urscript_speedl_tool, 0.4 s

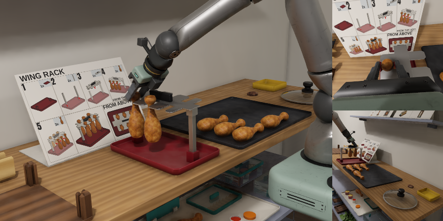R -104 319 1255, -48 74 47, 70 0 72, 43. Camera 514, -1 29 96, 100 3 0

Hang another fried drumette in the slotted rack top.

speedl(in_tool([0.023, 0.014, -0.073, 0.01, -0.05, 0.09]), a=5)
rq_move(156)
